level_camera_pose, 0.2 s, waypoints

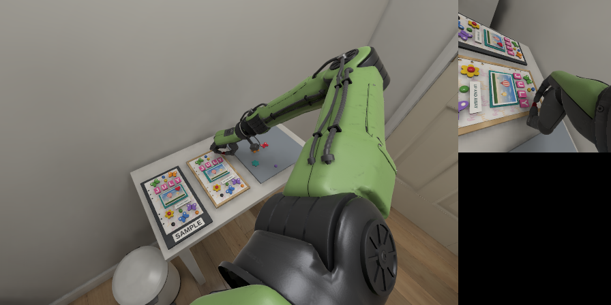R -25 580 513, -8 99 12, -99 -10 14, 5, tips 18 33 107, 19 59 108, 6 45 62, -10 43 56. Base. Head -51 48. Camera 609, 0 75 67, 100 0 0
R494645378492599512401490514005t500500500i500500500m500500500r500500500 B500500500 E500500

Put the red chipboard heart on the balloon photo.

R491647373497598521402493518000t501508496i501491495 E501500
